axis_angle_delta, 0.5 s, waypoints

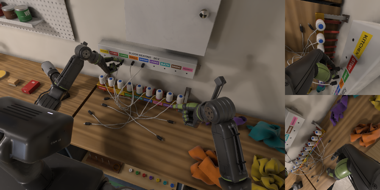R 437 -281 309, 26 87 -43, 38 -50 -78, 15, tips 15 25 124, 15 69 125, 6 43 74, -10 40 66, -22 40 60. L 712 98 244, 70 -71 -12, 7 -9 99, 1, tips 15 -35 124, 16 -57 125, 7 -45 62, -10 -43 56, -22 -42 51. Base. Camera -59 -299 875, 66 22 -72, 33 -94 1

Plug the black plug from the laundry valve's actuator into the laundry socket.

right position: 0.0 0.0 0.0; gripper: 1.6; thumb: 0.0 0.0 0.0; index: 0.0 0.0 0.0; middle: 0.0 0.0 0.0; ring: 0.0 0.0 0.0; little: 0.0 0.0 0.0
left position: 0.5 0.2 0.0; rotation: 0.30 -0.48 0.83 0.1; gripper: 0.0; thumb: 0.5 -2.8 -1.2; index: 0.5 2.6 -1.3; middle: 0.0 0.0 0.0; ring: 0.0 0.0 0.0; little: 0.1 0.1 0.1
base: 0.0 0.0 0.0
